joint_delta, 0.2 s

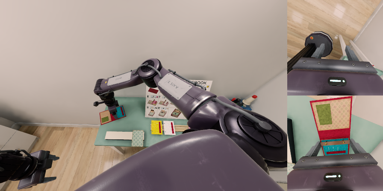R joints 84 1 -118 58 -62 9 -112, 540 -12 830, 0 1 -100, 99 -12 0, 97. L joints 107 82 -126 127 -73 -9 34, 330 330 919, 0 0 -100, 99 -15 0, 70. Torso joints 780. Base. Head -29 52. Camera 122 -33 1485, 54 -30 -79, -48 -88 0

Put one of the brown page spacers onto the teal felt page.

R498499499498501500499493 B500500500 E501500
